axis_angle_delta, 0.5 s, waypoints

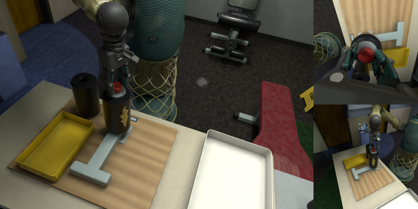R 846 -91 285, 0 0 -100, 76 -65 0, 50. Camera 1414 43 778, -71 2 -71, -7 99 9

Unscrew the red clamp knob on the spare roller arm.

position: 0.1 0.1 0.1; rotation: 0.00 0.00 -1.00 61.2
